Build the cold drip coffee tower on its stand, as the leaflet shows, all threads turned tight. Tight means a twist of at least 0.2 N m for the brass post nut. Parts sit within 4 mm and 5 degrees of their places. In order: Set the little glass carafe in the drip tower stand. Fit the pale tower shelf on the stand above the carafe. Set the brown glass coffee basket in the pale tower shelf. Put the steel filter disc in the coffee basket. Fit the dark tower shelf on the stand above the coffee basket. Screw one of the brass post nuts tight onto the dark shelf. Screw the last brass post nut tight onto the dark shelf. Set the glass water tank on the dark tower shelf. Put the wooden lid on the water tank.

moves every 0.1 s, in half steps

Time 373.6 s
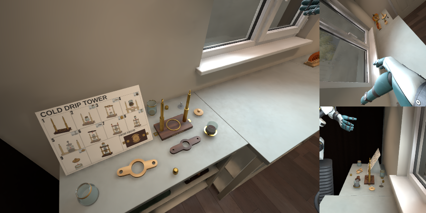C544 R607511386457518589584543532096t515488623i521606624m504606625r487607622l472604602e651535289

R498496499
hold
Ri501500500r500489501l500498501
Ri502500500m501500500r500458494l502476507
Rm502500500r502437467l506446496
Rm502500500r503452448l507440467
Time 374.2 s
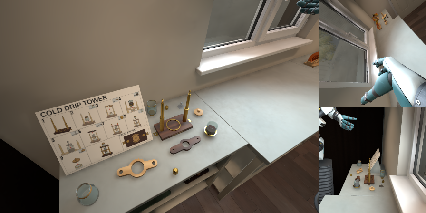C544 R607511386457518589584543532096t515488623i523605624m505606625r487574619l473587608e650535289

Ri501500500l504464455
Rl501491467
Rl500501486
Rt500501500i500499500m500499500r500500495l501501494
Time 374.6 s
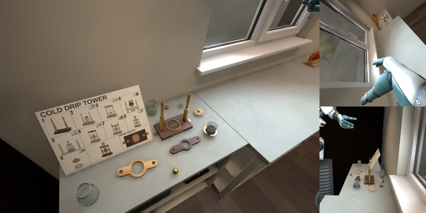C544 R607511386457518589584543532096t515488623i524605624m506606625r490540570l478538563e651535289

R483512507497498509500t500512501i500485501m500488500
R462534520490492528500i500485501
R436556531483488547500t500513501m500488500
R420568539476486561500t500505500i500497500m500495500
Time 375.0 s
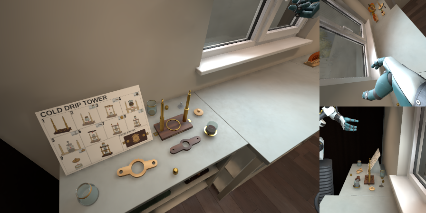C544 R601516389451515586575558533077t515501624i524590625m506594625r490540566l479539559e650537293

R411574539472486569500t500501500i500499500m500499500
R408570534472486573500t500508500i500496500m500497500r500501499
R409562529470486576500t500502500i500499500m500499500r500501500
R413554524471488578500t500508500i500497500m500495500r500500499l500500499
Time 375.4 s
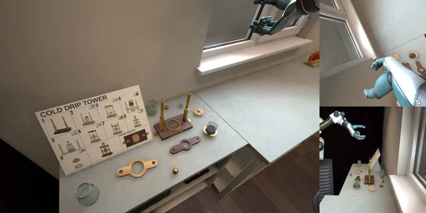C544 R583530396439504579537590523067t515507625i524588625m506590625r490540566l479539559e647544303

R416546521469490578500t500498500i500502500m500499500r500500501l500501500
R422536517468492576500t500497500
R425528516468494576500i500502500l500500501
R431520514468496576500
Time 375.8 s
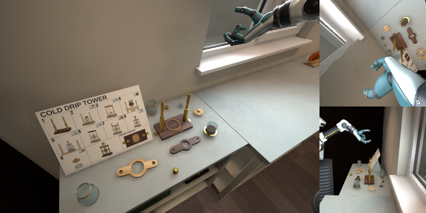C544 R568538400437488577486599503069t515505625i524589625m506589625r490540567l479539560e645556312

R438512514466496577500
R444506515466498577500r500500499
R451500517465498577500
R456498515464498575500
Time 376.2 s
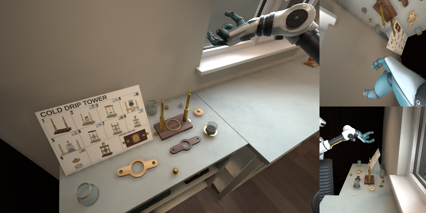C544 R557540403445476580439577481070t515504625i524589625m506589625r490540566l479539560e642567318

R463494517465498573500
R468490518466500575500
R478490517467500566500
R486490515474500554500
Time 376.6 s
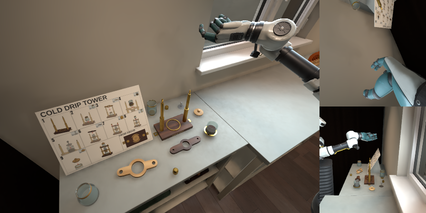C544 R552539407457473586412534467070t515504625i524589625m506589625r490540566l479539560e640573320

R491492511482500543500
R492492509482502539500
R494494508483502534500
R498494507487500527500
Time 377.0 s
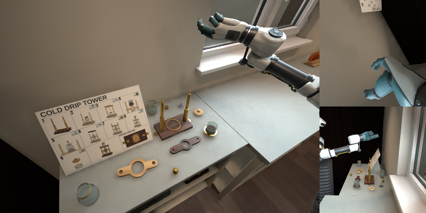C544 R551538410464474590407508465070t515504625i524589625m506589625r490540566l479539560e640575320

R498496507490500522500
R500494506490500522500
R499494504488502522500
R500496506488502522500
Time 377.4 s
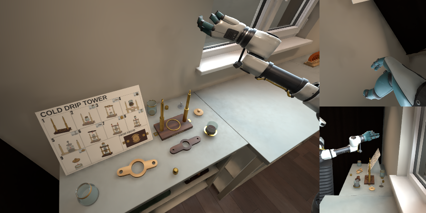C544 R551538412468477592407489465070t515504625i524589625m506589625r490540566l479539560e639578321

R497498505488502522500
R497500511483500534500
R497500518473500550500
R499502523468500560500
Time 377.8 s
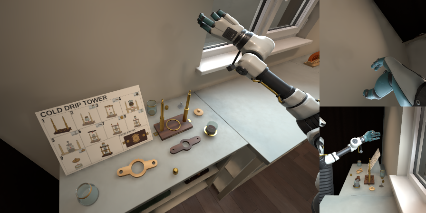C544 R551539415473482595412464468070t515504625i524589625m506589625r490540566l479539560e631593324

R501506523467502558500
R501508518468502555500
R501508516473502550500
R500508513476502545500
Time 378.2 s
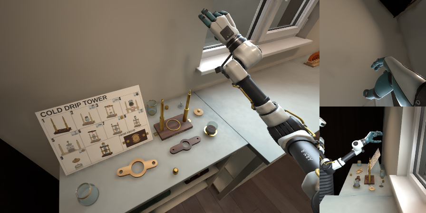C544 R552541419478495597432430481070t515504625i524589625m506589625r490540566l479539560e617608327

R500510513477500540500
R500514513475500541500
R498520515471500550500
R495528518463502559500
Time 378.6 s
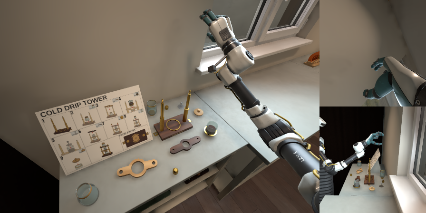C544 R552546422479506598455411496070t515504625i524589625m506589625r490540566l479539560e611613327

R489534518459502566500
R483540513455502568500
R479546508453502568500
R473552502451502567500
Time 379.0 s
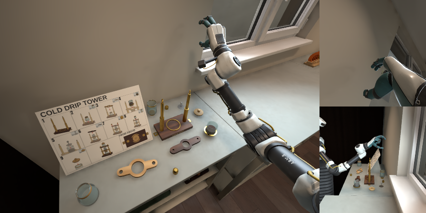C544 R549555426473524593497403524070t515504625i524589625m506589625r490540566l479539560e598619327

R465558496449502565500
R457560488448502563500
R446562479445502562500
R436562469443502561500
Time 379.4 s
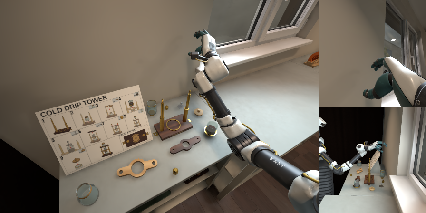C544 R541568424460540582536424555070t515504625i524589625m506589625r490540566l479539560e583625324

R427558457442500557500
R419554447441498555500
R419548437441498549500
R421540432446498541500
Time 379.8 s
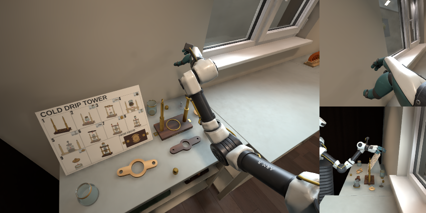C544 R525580414442551564556468576070t515504625i524589625m506589625r490540566l479539560e565626320

R430528433453496531500
R441520440461496524500
R465508460475496514500
hold
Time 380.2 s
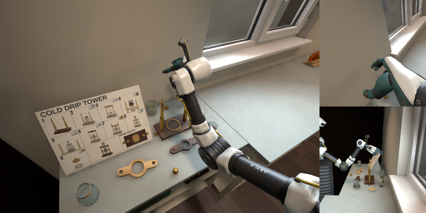C544 R513585403432555548557499582070t515504625i524589625m506589625r490540566l479539560e554625317

hold
hold
hold
hold
R499494496
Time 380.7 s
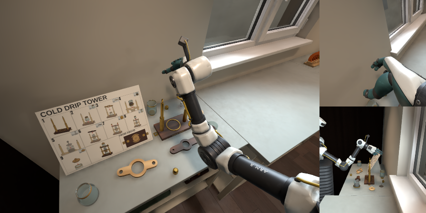C544 R514585403431555547557500582070t515504625i524589625m506589625r490540566l479539560e554624317

R498492494
hold
hold
hold
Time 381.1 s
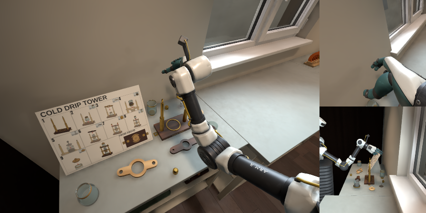C544 R513585402431555547557500582070t515504625i524589625m506589625r490540566l479539560e553624317

B499500501
B495497508
B489493519
B482488531
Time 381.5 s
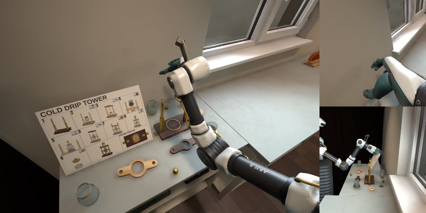C544 R509585400430555545554500584070t515504625i524589625m506589625r490540566l479539560e554624316

B476483542
R505494494 B470478552
B465475562
B460472569
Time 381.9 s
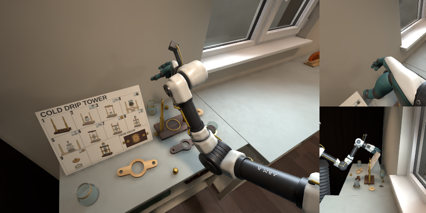C544 R498585387423555533540500592070t515504625i524589625m506589625r490540566l479539560e554624312

B458469575
B456467578
B455467580
B455467581
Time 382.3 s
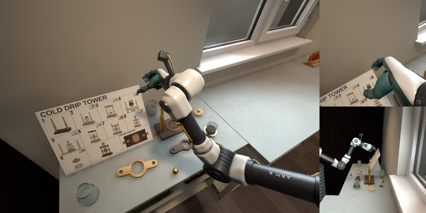C544 R484585366418555515518500598070t515504625i524589625m506589625r490540566l479539560e556624306

B457468578
B458469574
B461472568
B465475561
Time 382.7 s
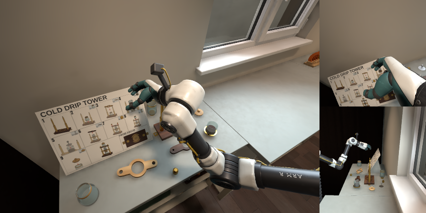C544 R477585346417555499499500600070t515504625i524589625m506589625r490540566l479539560e559624300

B471479552
B476484542
B483489530
B489493518
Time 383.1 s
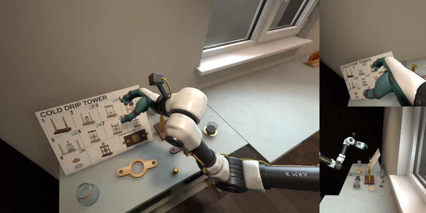C544 R474584332417555488485500599070t515504625i524589625m506589625r490540566l479539560e561624296

hold
hold
hold
hold
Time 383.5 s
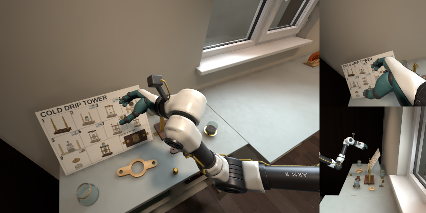C544 R473585331418555487485500599070t515504625i524589625m506589625r490540566l479539560e561624296

hold
hold
hold
hold
R496510493500494500500
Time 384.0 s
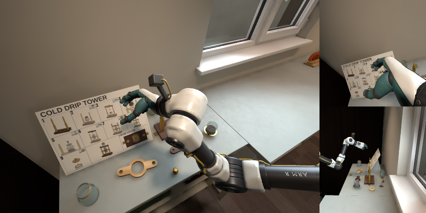C544 R474585331418555487485500599070t515504625i524589625m506589625r490540566l479539560e561624296

R488526487500486500500
R475550480501474502500
R467564474499466502500
R462576470499462502500
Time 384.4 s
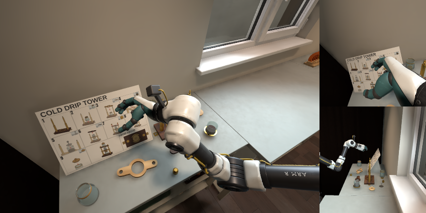C544 R469593328420555476471500596070t515504625i524589625m506589625r490540566l479539560e566628299

R459580468499460502500
R457584467499458502500
R457582467499458502500
R457582467499458502500
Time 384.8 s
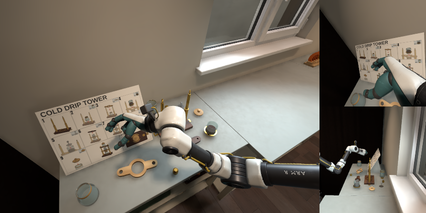C544 R461609321429554454446501584070t515504625i524589625m506589625r490540566l479539560e571632302

R455584468499458502500
R451586460499460502500
R446584453501466502500
R446578443501476502500
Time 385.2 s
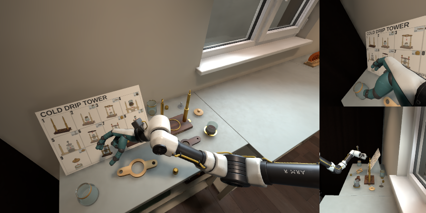C544 R452626313443553437426501568070t515504625i524589625m506589625r490540566l479539560e570631302

R449568440501486502500
R462548449
R475530464
R488512481
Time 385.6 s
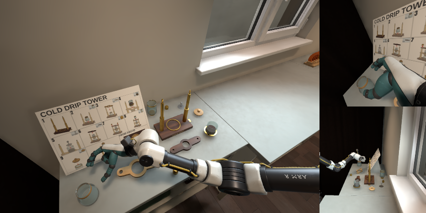C544 R444637304446552434422500563070t515504625i524589625m506589625r490540566l479539560e565629295

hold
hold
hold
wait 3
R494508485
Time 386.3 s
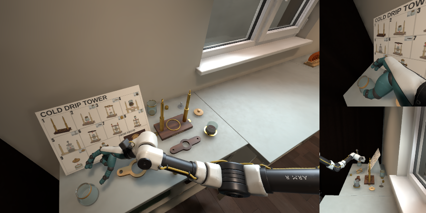C544 R443638303446552434422500563070t515504625i524589625m506589625r490540566l479539560e564629294

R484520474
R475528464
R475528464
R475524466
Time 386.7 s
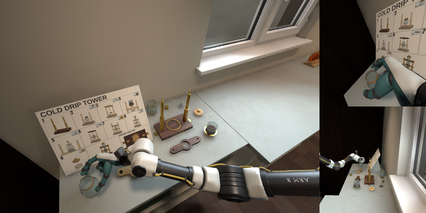C544 R440643299446552434422500563070t515504625i524589625m506589625r490540566l479539560e561627290

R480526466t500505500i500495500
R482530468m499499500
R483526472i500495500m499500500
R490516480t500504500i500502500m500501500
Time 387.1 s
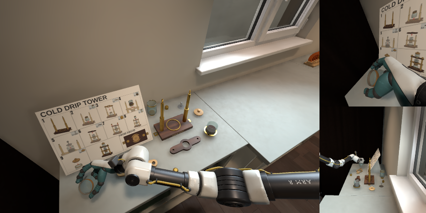C544 R435646293445552435423498563064t515509625i524584625m506591625r490540566l479539560e558623287

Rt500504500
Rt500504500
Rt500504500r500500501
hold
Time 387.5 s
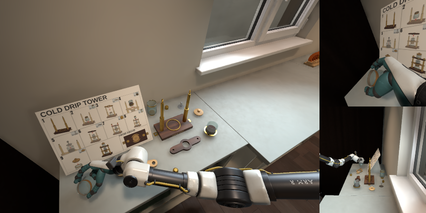C544 R434646293445553435423497563061t515513625i524587625m506591625r490540565l479539560e557621286

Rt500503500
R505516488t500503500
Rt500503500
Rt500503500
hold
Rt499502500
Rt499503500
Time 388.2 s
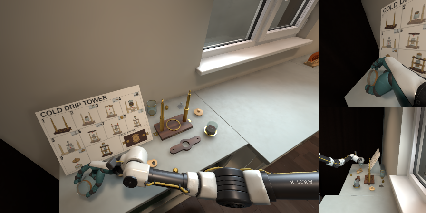C544 R434646293445553435423498563056t515518625i524587625m506591625r490540566l479539560e557621286

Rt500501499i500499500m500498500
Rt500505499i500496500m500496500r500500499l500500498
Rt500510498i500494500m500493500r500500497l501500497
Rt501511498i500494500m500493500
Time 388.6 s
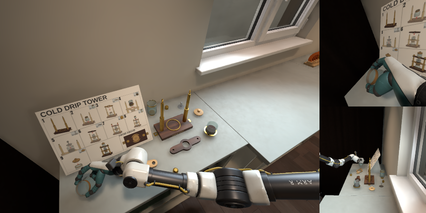C544 R434648293446553435423498563050t516522624i524583625m507590625r490540564l479539558e557622286

Rt500511498i499494500m499491499r500500497l501501497
R505508494t500511498m499490499r500500497
R506506498l500500498
R505506503497500497500t500506499i500498500m499496500r500500499
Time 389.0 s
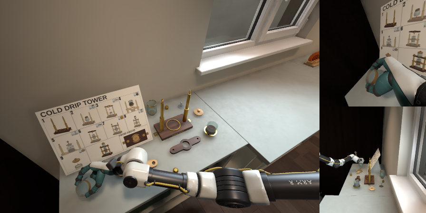C544 R434648293445552435423498563048t516522624i523582626m507589625r490540561l479540555e557622286

R507506508t500501500i500501500m500501500r500500502l500500501
R506506513t500498500i500503500m500503500r500500502
R506506515t499496500i500504500m500504500
R505500515t499485500i500508500m499507500r500500501l500500501
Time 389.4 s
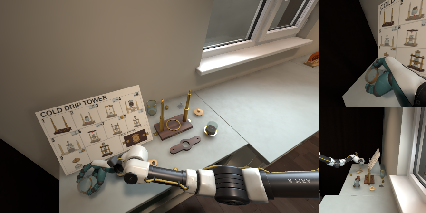C544 R434649295446553434423500563056t516519624i524586626m507594625r490540563l478540556e557621287

R505496515499500498500t499485501i500506500m499507501r500500502l500500502
R505494515t499489500i500502499m499503500r500500503l501499502
R505496515499500498500i500499500m500496500r500500503l500500502
R505498517t500498500m500492500l500500501
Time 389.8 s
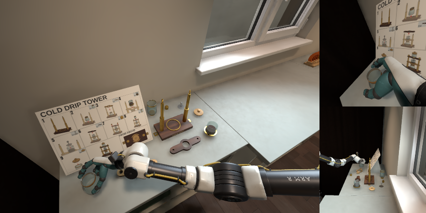C544 R435649299447553434423501563072t515505624i524590625m506595625r490540566l478539559e557620289

R505498517m500492500
R505498515
R503498512m500498500l501500501
R503498510
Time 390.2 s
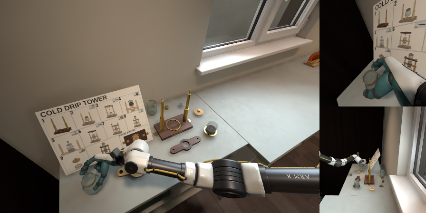C544 R435650302447553434423501563070t515504625i524589626m506589625r490540566l479539560e556619292

R505498509499500498500
R505498509
R504498507
hold
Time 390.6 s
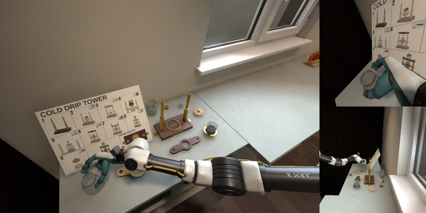C544 R435650304447553434423502563070t515504625i524589626m506589625r490540566l479539560e556618293

R504496501
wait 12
R503492491502498501500
R504490486t500504500i500496500m500495500
R503488482504500501500
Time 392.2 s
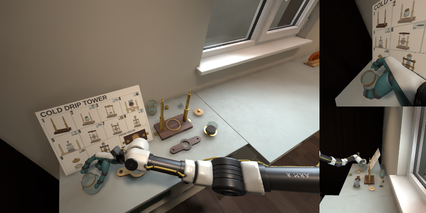C544 R435650303448554434422501563068t515505625i524588626m506588625r490540566l479539560e556618292

R502488485504500501500t500504500i500496500m500495500
Rt500504500i500496500m500495500
Rt500504500i500496500m500495500
R503496497t500504500i500496500m500495500
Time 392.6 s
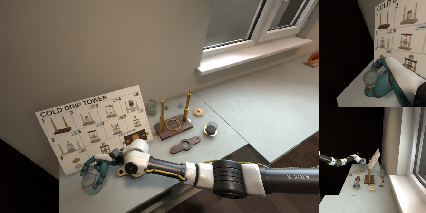C544 R435649301448555435422500563057t515511625i524583626m506582625r490540566l479539560e556619291

Rt500504500i500495500m500501500
Rt500504500i500495500m500502500
Rt500504500i500495500
Rt500504500i500494500
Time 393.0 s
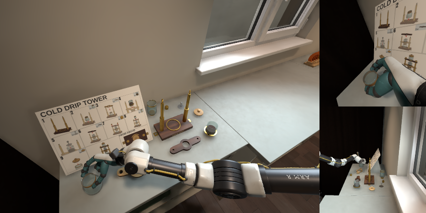C544 R435649301447555435422500563049t515515625i524577626m506582625r490540566l479539560e556619291

Rt500504500i500499500
Rt500503499i500498499m500498499
Rt500508499i499495499m500495499r500500498l500500498
Rt501513498i499491499m500493499r500500497
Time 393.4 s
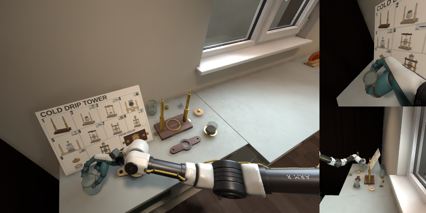C544 R435649301448555435422500563046t515517624i524577625m506580625r490540565l479539559e556619291

Rt501513498r500500497l501500497
Rt501514498i499490499m500494499r500500497
Rr500500497l501500498
Rr500500497l500500498
Rr500500497l500500498
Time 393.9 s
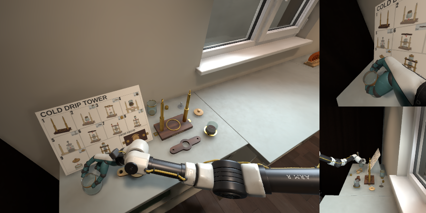C544 R435649301448555435422500563045t515517624i523576626m507579625r490540562l479540556e556619291

hold
R503484497r500501497l500501498
R506466498
R518452503500506500500
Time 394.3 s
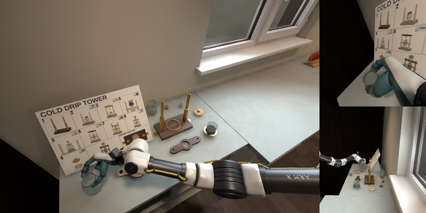C544 R435647301448555435422500563045t515517624i523576626m507578625r490540558l479540553e557620291

R541450513500514500500t502515497r500501499l500501498
R569460521500522500500
R593472531501530502500
R609482536501536502500t502514498r499501499
